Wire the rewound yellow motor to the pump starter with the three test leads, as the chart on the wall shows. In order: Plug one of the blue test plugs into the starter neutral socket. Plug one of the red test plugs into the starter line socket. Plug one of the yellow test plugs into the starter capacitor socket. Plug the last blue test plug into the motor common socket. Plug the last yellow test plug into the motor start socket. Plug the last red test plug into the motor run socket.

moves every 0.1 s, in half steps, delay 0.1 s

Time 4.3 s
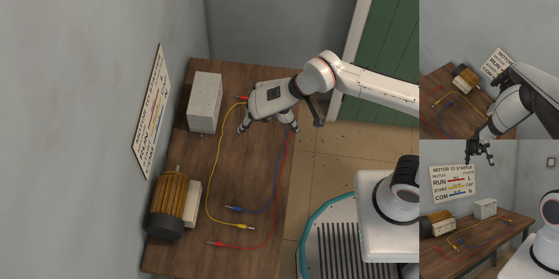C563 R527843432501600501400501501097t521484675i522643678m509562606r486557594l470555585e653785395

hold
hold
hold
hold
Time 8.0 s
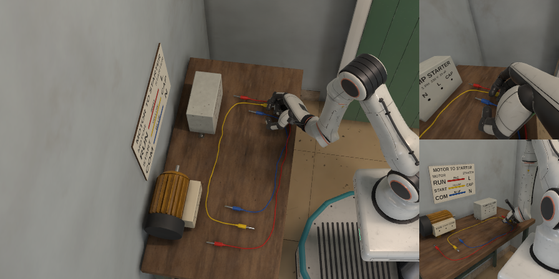C563 R534950503430570510509495599014t524542654i525591656m509562605r486557594l469555585e590808451

R481506526504504463500
R476506527503504458500
R478508521502504462500
R481518516503504468500
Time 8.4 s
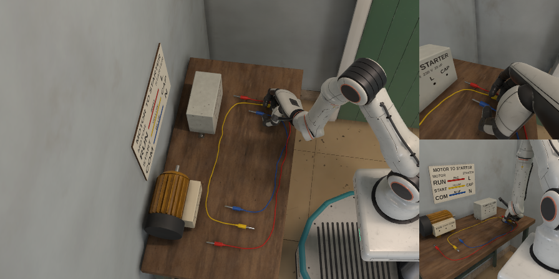C563 R531952509448584513509491599014t524542654i525591656m509562605r486557594l469555585e589806446

R485528514502504472500
R493532507502502484500
R499528502
R503516500
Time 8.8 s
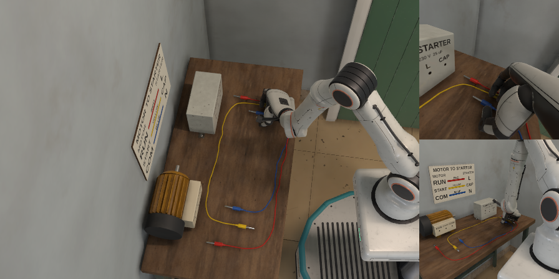C563 R529959511462592514509489599014t524542654i525591656m509562605r486557594l469555585e584809445

hold
hold
hold
R501500498
R501504498
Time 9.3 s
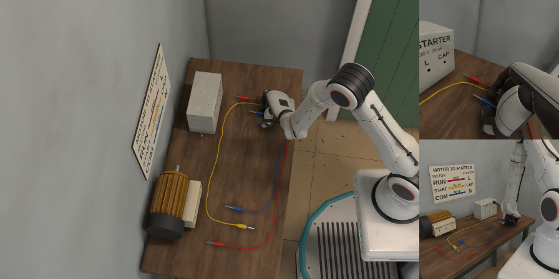C563 R529960511462591514509488599014t524542654i525591656m509562605r486557594l469555585e582811446

R501508498
R501508498
R501498498
hold
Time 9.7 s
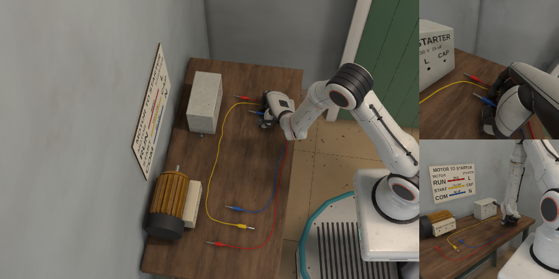C563 R529961511462591514509488599013t525542654i525591656m509562605r486557594l469555585e582812446

hold
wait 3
Rt500504500i500498500
Rt500507500i500496500
Rt500506500
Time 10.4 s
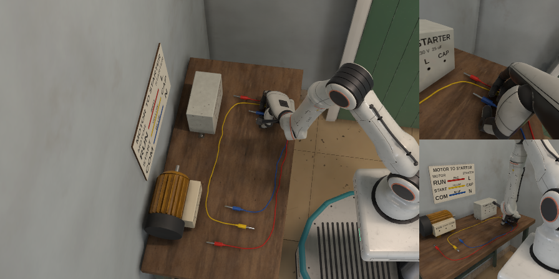C563 R529961511462591514509488599011t525544654i525591656m509562605r486557594l469555585e582811446

Ri500496500
Ri500496500
Rt500501500i501495500
Rt500502500i501495500
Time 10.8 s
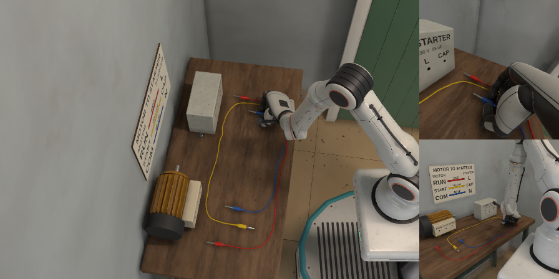C563 R529961511462591514509488599004t525549654i525586656m509562605r486557594l469555585e582811446

Rt500503500i501495500
Rt500503500i500495500
Rt500503500i500495500
Rt500499500i499500500
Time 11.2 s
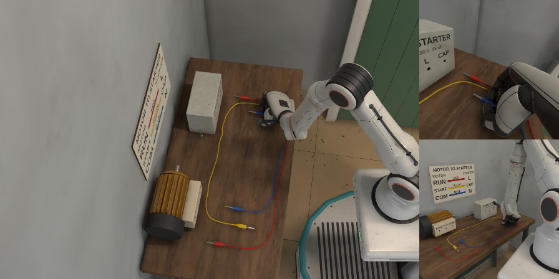C563 R529961511462591514509488599000t525551655i526581657m509562605r486557594l469555585e582811446

R503500500t500501499i500498499m500500499r500500499
R501502498t501503498i501496497m500500496r500500496l501501497
Rt500505497i501495497m500499495l501501496
Rm500500495r500500496l502501496
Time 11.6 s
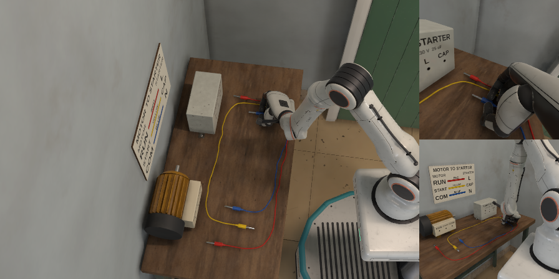C563 R529961511462591514509488599000t525551654i526580656m509562603r486557592l470556583e582811446

Rt500505499m500500495r500500496l501501496
R502500501m500500496r500500496
Rm500500496r500501496l500501497
R501502498t501505498i501495498m500500496r500501496l500501497
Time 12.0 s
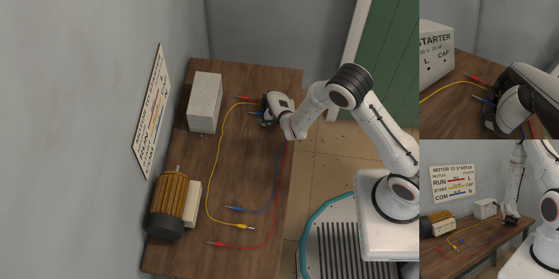C563 R529962511462591514509488599000t524552654i526580656m509562597r486557587l470557578e582812446

R501502498m500500496r500501496l500501497
Rm500500496r500501496l500501497
Rm500501496r499501496l500501497
hold
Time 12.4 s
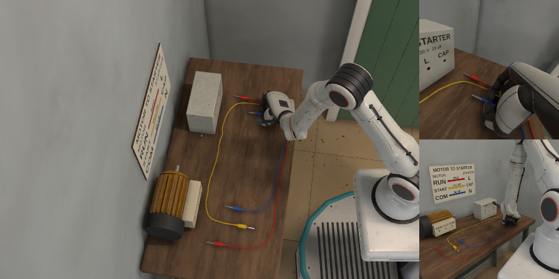C563 R529962511462591515509488599000t524552654i526580656m509562592r486559582l469558574e581812446

R501500498m500502498r499502498l500501498
hold
hold
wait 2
R501482498t501506497i501494497r500501499
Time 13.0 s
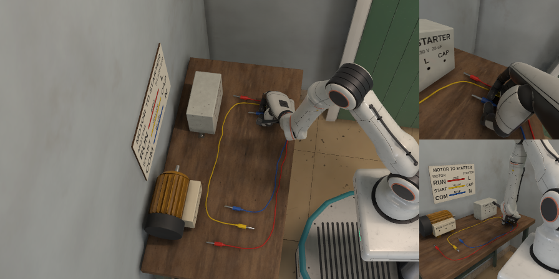C563 R529962511462591514509488599000t524552654i526580656m509564589r485560580l469560572e581812446

R498464496503500502500t501507497i501493497
R478454482518504513500t501508497i501492497
R455454463527506524500t501507497i501493497
R427460451515500528500t501508496i501492496
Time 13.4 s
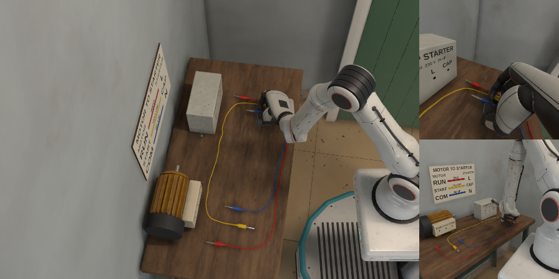C563 R525954509457587522512481597000t524552654i526579657m509564589r486561579l469560572e582809443

R414468449494496525500
R426476462478494514500
R444480475469490502500
R464484485476490500500
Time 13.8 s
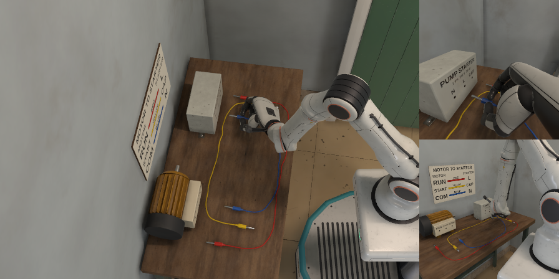C563 R508948500445582516512488599000t524552654i526579657m509564589r486561579l469560572e578808435

R483488490486494500500
R495494494493498500500
R498496499
Rt502505498i501495497
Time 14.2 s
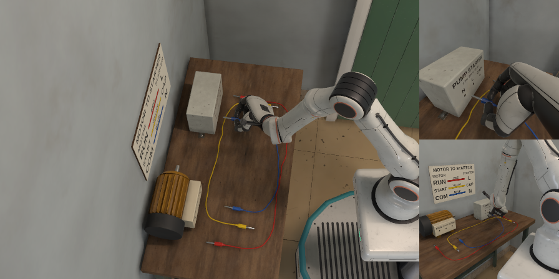C563 R504946497445583506509498600000t524552654i526579657m509564589r486561579l469560572e582805435

Rt502503499i501497498
Rt501503499m500500501r500500501l501500501
R499502502499502492500l501499502
R495506504497504483500m500499502
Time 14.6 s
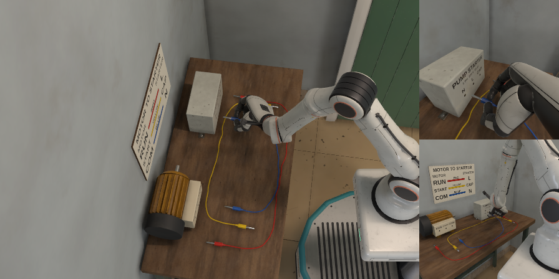C563 R504947497446584506509498600000t525552654i526580657m509564590r486561580l469560572e582805435

R492506501496506482500t501504498i500496498r500500501
R490506500496506482500m500499500r500500499
R482504502498504486500t501505498i501495498m500501499l500501499
R478502504500502490500t501506497i501494497m500501498
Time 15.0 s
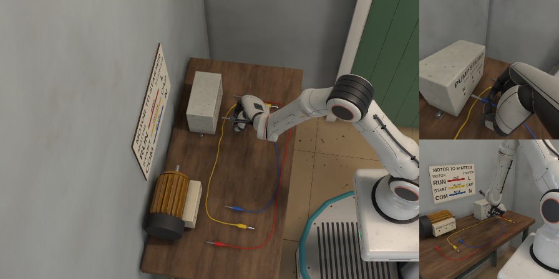C563 R502948498457590505513500599000t524552654i526580657m509563591r486561581l469559574e580806434

R482500502499500494500t501507497
R486498500t501504498i501496498r499501499
R490498500t501503499r499501500
R493498500m500500501r500500501l501499501
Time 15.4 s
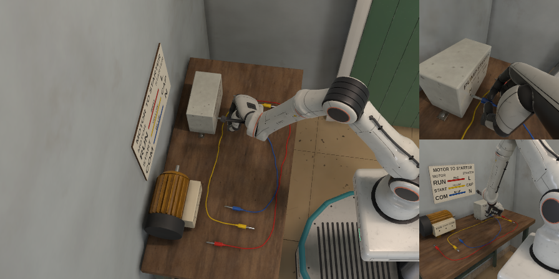C563 R498949499460591505513500599000t524552654i526580657m509564589r486561580l469560572e577808433

R494496501i500497498m500499502
R494496501
R494496501t501504498i500496498
Rt501505498i501495498m500501499r500500499
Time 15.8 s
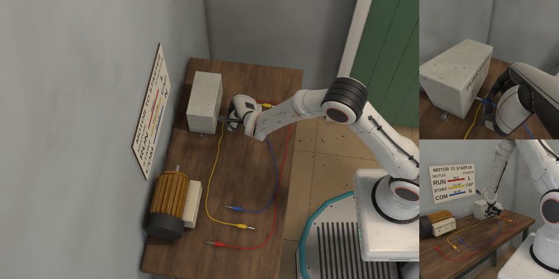C563 R497949499460591505513500599000t524552654i526580656m509563591r486561581l469559573e577808433

Rt501506497i501494497l500501499
R500498500t501507497i501493497r499501499
Rt502508496i502492496m500500499
R506498499
R511498498r500500499
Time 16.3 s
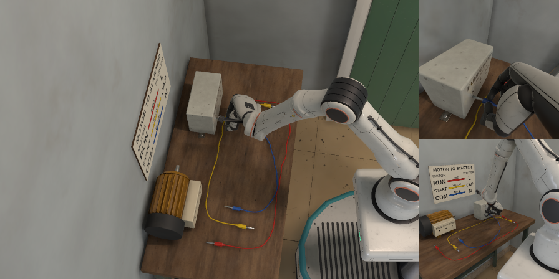C563 R497949499460591505513500599000t524552654i526580657m509564590r485561580l468560573e577809433

R511498498t501507497i501493497
Rt500505498i500496498
Rt500504499
Rm500500501r500500501l501499501
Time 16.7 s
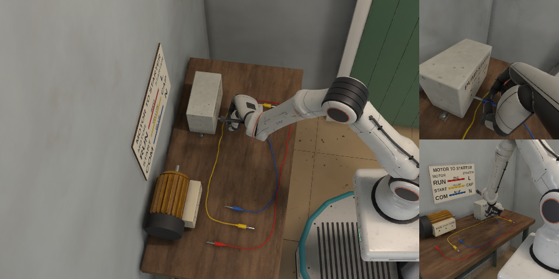C563 R498949499460591505513500599000t525552654i526579657m509564589r486561579l468560572e577808433

Rm500500502
Rt501504498
hold
R504498498
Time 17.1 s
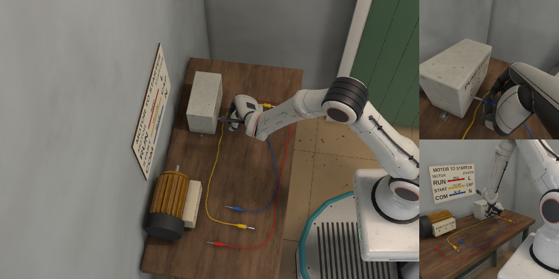C563 R498949499460591505513500599000t525552655i526579657m509564591r486561581l469559573e577808433

hold
hold
hold
R502500501500504500500
R500502503500506500500
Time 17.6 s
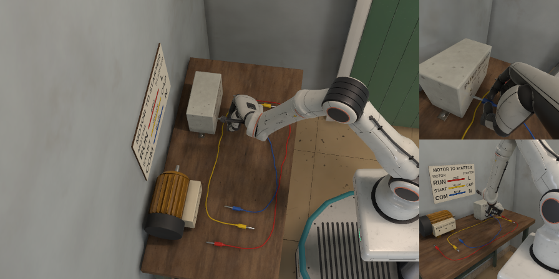C563 R498949499460591505513500599000t525552655i526579657m509564591r486561581l469559573e577808433

R493502503
R488498504
R492496501
hold
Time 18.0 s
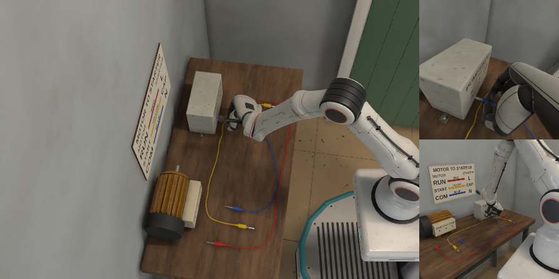C563 R497950499460591506515500599000t525552655i526579657m509564591r486561581l469559573e576809434

hold
Rt500505498i501495498m500499501r500499501l501500501
R498498499t500508496i501492496
R494498501t501509495i502491495m500500499r499500500l501500500
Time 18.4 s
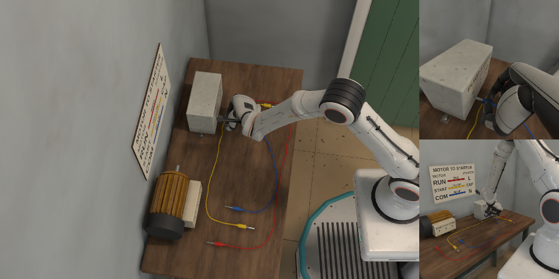C563 R496950499460591506515500599000t525552655i526579657m509563591r486560581l469559574e576809433

R493498500t501510496i502490495r500501499
R494498501m500501498r500501498l500501499
R494498501
R493498500
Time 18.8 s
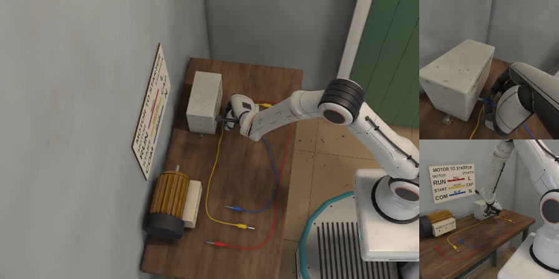C563 R495950500460592506516500599000t524552655i526579657m509564590r486561580l469559573e575810434

R490496500t502512495i502488494
R488496499t502514493i502486492
R487496501t503516492i503484491l501500499
R487498501t504518491i504483490
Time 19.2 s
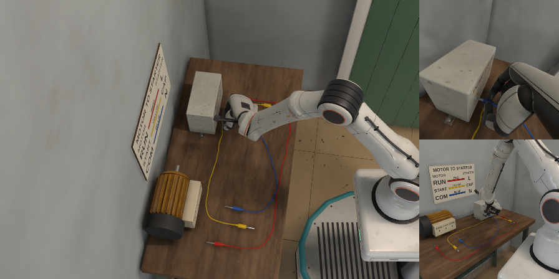C563 R493949500460591506516500599000t523552655i526579657m509564590r486561580l469560573e574811434

R490498500t504520490i504481489
R487496501t504520489i503480487
R484496498m500500499
R486498500t506520489
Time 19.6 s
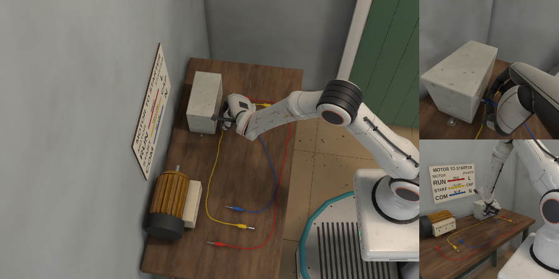C563 R492949500460592506516500599000t521553654i527579657m509564590r486561580l469560572e574811434

R484498501502500501500
R484496501
R482496502
R482496502
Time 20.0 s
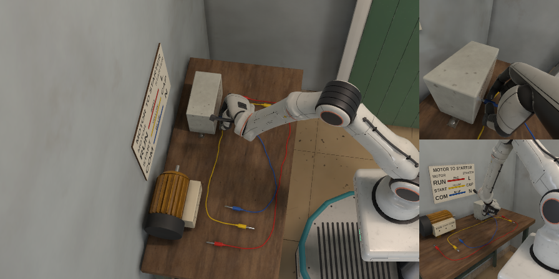C563 R490949501460591507516500599000t521552654i526580657m509564589r486561580l469560572e573812433

R484496501499500502500
R483496500
R484496501
R484496501
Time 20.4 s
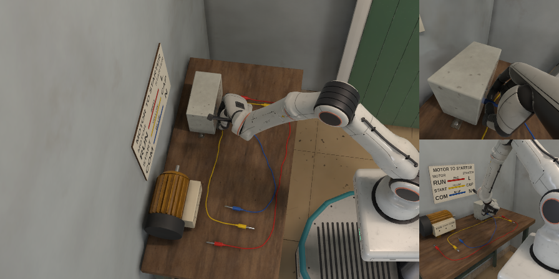C563 R488949501460591506517500599000t521553654i526580657m509564589r486561580l469560572e572813434

hold
hold
R497496498
R507496497
R510496497
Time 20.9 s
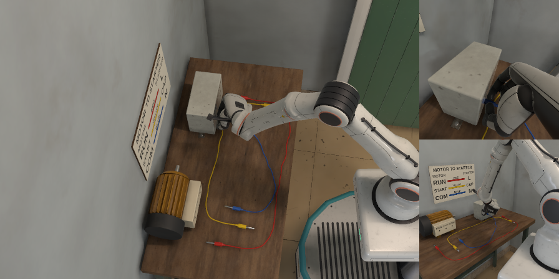C563 R488949501459591506517501599000t521553654i526580657m509564589r486561580l469560572e572813434

hold
hold
hold
R502494497t502511495i501489494
